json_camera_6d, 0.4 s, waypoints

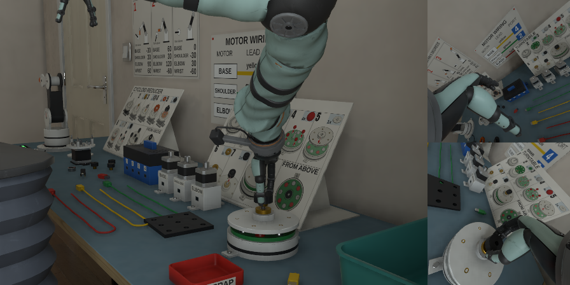R 94 102 879, -1 99 16, 30 -15 94, 29, tips 12 17 104, 20 59 106, 6 59 105. L -337 -300 1143, -1 99 15, -64 11 -76, 81, tips 13 10 103, 18 -89 104, 3 -90 105. Base. Camera 339, 0 -99 -16
{"right": {"position": [0.094, 0.102, 0.879], "rotation": [-0.953, -0.053, 0.297, 0.301, -0.149, 0.942], "gripper": 0.029, "thumb": [0.012, 0.017, 0.104], "index": [0.020, 0.059, 0.106], "middle": [0.006, 0.059, 0.105]}, "left": {"position": [-0.337, -0.300, 1.143], "rotation": [0.764, 0.106, -0.636, -0.645, 0.113, -0.756], "gripper": 0.081, "thumb": [0.013, 0.010, 0.103], "index": [0.018, -0.089, 0.104], "middle": [0.003, -0.090, 0.105]}, "base": [0.000, 0.000, 0.000]}

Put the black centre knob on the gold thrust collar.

{"right": {"position": [0.094, 0.103, 0.879], "rotation": [-0.613, -0.130, 0.779, 0.790, -0.090, 0.607], "gripper": 0.014, "thumb": [0.015, 0.035, 0.100], "index": [0.019, 0.051, 0.104], "middle": [0.005, 0.051, 0.102]}, "left": {"position": [-0.337, -0.301, 1.142], "rotation": [0.764, 0.105, -0.636, -0.645, 0.114, -0.756], "gripper": 0.081, "thumb": [0.013, 0.010, 0.103], "index": [0.018, -0.089, 0.104], "middle": [0.003, -0.090, 0.105]}, "base": [0.000, 0.000, 0.000]}
